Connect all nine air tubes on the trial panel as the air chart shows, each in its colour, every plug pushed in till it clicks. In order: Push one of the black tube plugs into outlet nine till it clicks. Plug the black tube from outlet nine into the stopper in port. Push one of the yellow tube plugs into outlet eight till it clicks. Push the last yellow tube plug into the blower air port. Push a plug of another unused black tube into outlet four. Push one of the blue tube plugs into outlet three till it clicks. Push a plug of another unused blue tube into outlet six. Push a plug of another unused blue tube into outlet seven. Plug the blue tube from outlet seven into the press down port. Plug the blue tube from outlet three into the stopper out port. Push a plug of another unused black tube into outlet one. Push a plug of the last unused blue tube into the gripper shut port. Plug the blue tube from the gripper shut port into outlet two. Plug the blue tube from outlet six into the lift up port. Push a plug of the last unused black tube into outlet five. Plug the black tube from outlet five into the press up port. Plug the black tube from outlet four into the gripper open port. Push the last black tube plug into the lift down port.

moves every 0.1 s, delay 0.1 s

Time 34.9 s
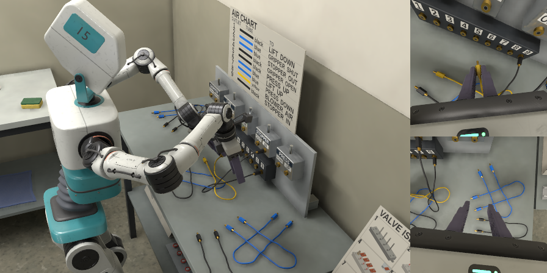C531 R533732572527596508527500404046e477679503 L524762651554582519568470433015e443676691

L530508465495522497500e508520496
L532513474496518498500
L532515491497511499500
L530514505499505499500
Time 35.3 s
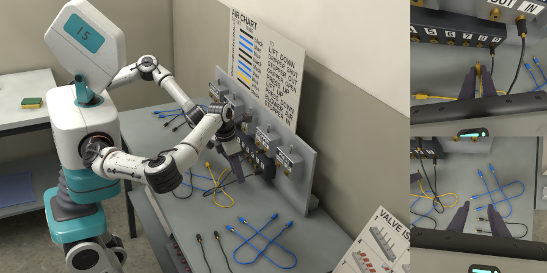C531 R533732572527596508527500404046e477679503 L537765636559581495542464417015e446684689

L522508509
L513502506
L506500503
hold
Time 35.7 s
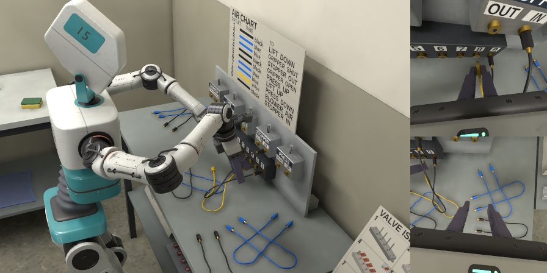C531 R533732572527596508527500404046e477679503 L546769639559580491538463415015e448692686

hold
hold
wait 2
L501500501
hold
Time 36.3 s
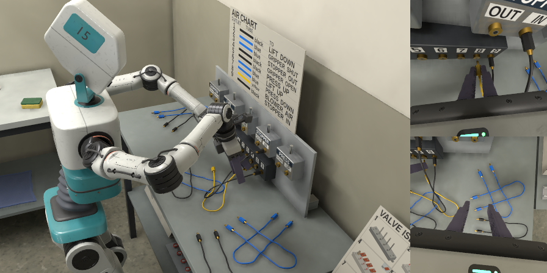C531 R533732572526596508527500404046e477679503 L547769639559580492538463415015e448692686

hold
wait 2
L502501501500501500500
L504501502500502500500
L505501502
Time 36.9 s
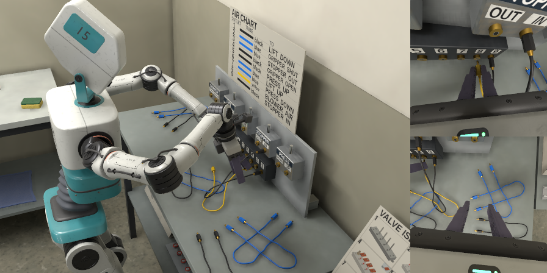C531 R533732572527596508527500404046e477679503 L547769639559580492538463415015e449693686

L506500502
L507500502
L508500503
L509500504
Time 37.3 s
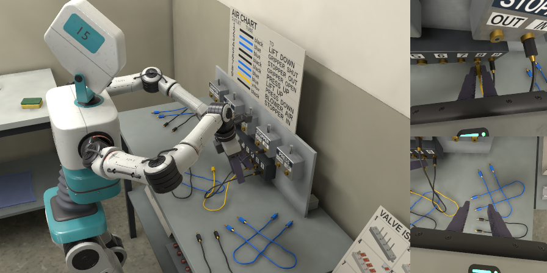C531 R533732572527596508527500404046e477679503 L550769640559580491537463415015e449694685

L510500504
L510500504
L511501504
L510501504
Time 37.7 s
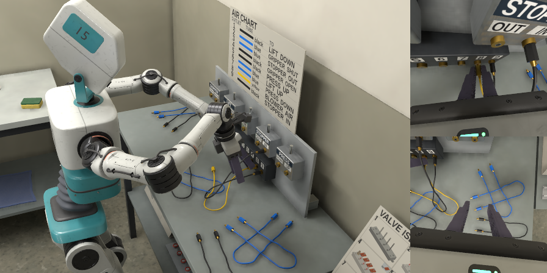C531 R532731572527596508527500404046e477679503 L551769641558581490537463415015e449696684

hold
L502500501
L498500499
hold
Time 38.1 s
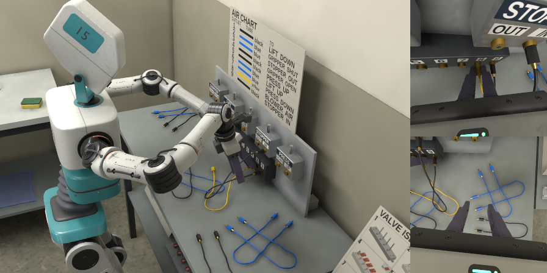C531 R533732572527596508527500404046e477679503 L552769641558581490537463415015e449696684

L498500499
hold
hold
L498500499499500500511
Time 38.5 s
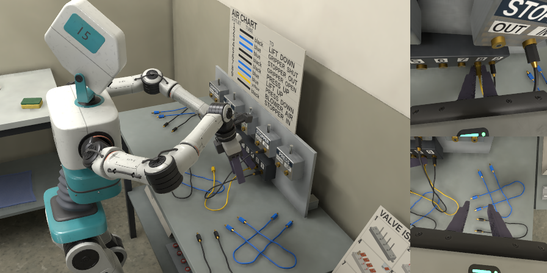C531 R533732572526596508527500404046e477679503 L552769641559580491537463415015e449696685

hold
L498500499500500501500
hold
hold
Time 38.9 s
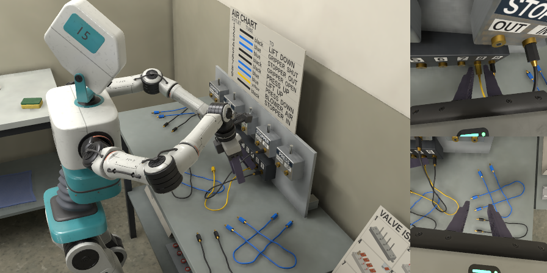C531 R533732572527596508527500404046e477679503 L551769641559580490537463415026e449696685

hold
R499500505500499500500 L501500501
R497500513500497500500
R494500527500494499500 L497496501
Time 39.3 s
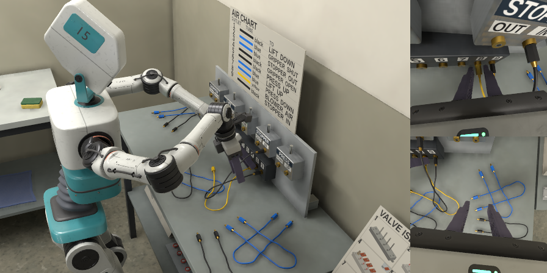C531 R533732574526596508528500404046e477678504 L551769641559580491537463415026e449696685

R491500543501489498500e511487520 L490489502
R489499553501485497500e513485525 L480480510
R488499556502482497500e514488527 L468473522501500501500
R487500557502480497500e514491527 L460471534502500503500
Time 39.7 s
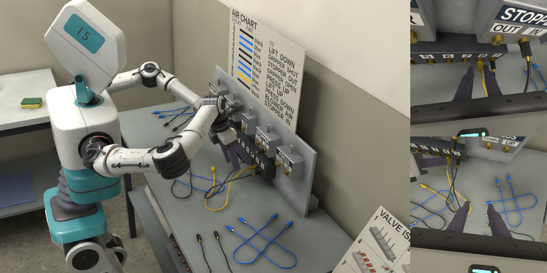C531 R528732593528595514545500411046e482673512 L545763644559580491537463415026e447690690

R487500555503478497500e513494527 L456475542503500505500e470468542
R488499554503477497500 L455480547503499506503e466473540
R489500553504477497500 L456483549504499507500e465479537
R489502553504477497500 L457485551505499507506
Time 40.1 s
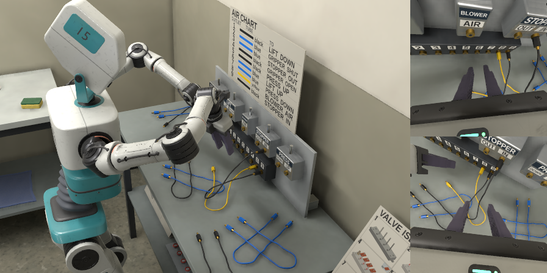C531 R522732617525593526572500431046e488670525 L526753662554584495540469414026e434676708

R489504552504477497500 L458486551505499508500
R489509551504477498500 L457486551505498509509
R490516550504477498500 L457486550505498509500
R491525545505477498500 L458486550505498509504e461493522
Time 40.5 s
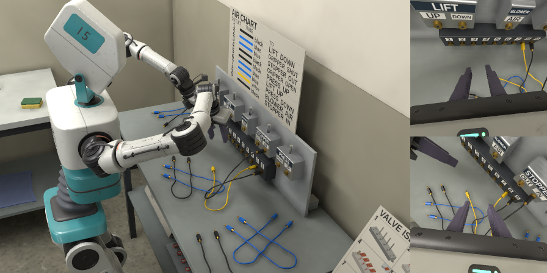C531 R516735640517591538592500460046e493672538 L506746684545589502545479413036e417671722

R492535539505478499500 L458486551504498509500e461494519
R494545529504480499500 L457486551504498509504e460498518
R496553520504481499500 L457486551505498508500e461502516
R498553510504484500500 L457486551504498508500e461505514
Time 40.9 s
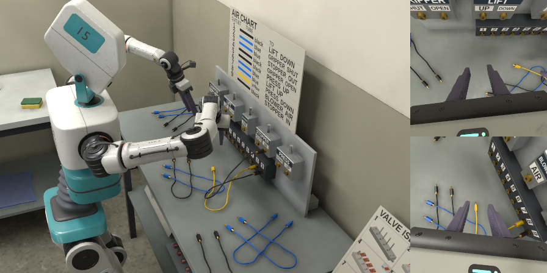C531 R512752655504588547600500491046e498683549 L487740705535593508549490413044e399669730

R500548503503488500500 L457486551503498507500e462507512
R501537500502492500500 L461487548503498506500
R500525500 L466489541503498505500
R500513499 L474492531502499504503
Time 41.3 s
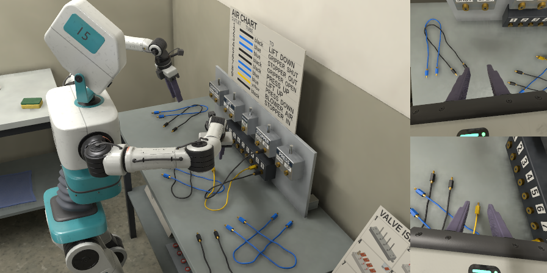C531 R512770657496587550600501508046e500697551 L470734725526596513552497414044e381673736

R501505499 L483495521
L491497512
hold
R500500500 L499499501
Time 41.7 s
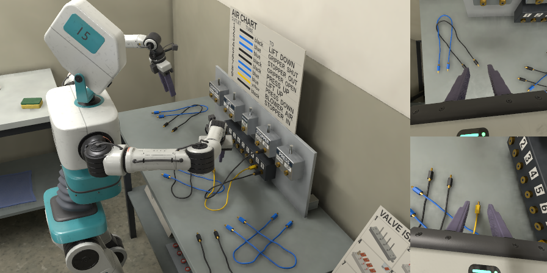C531 R512772657496586550600500508046e501699551 L463732733524596514552499415047e373676737

hold
hold
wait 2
R500506500500500500476
R501514500
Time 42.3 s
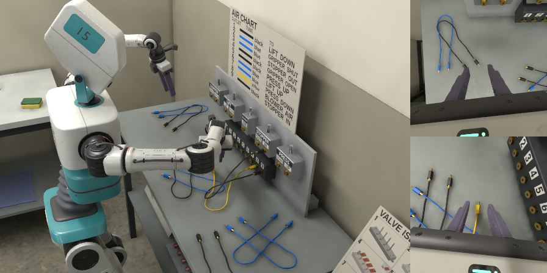C531 R512772657496587550600500508046e501699551 L463732733524596514552500415047e373676737

R501521500
R500524500e501509503
R499520500e500506503
R500512500
